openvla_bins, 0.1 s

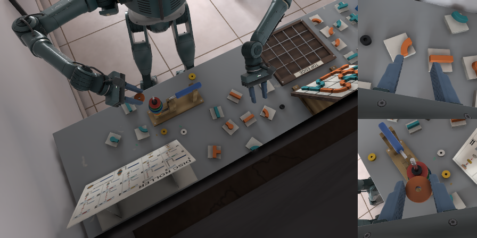R -147 -82 850, 72 20 67, 4 94 -34, 38. L 341 -90 976, 29 85 45, -92 38 -12, 42. Base. Camera 981, -2 -34 -94

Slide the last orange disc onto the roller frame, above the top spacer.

132 127 125 128 128 128 65 146 130 132 128 127 126 98 128 128 128
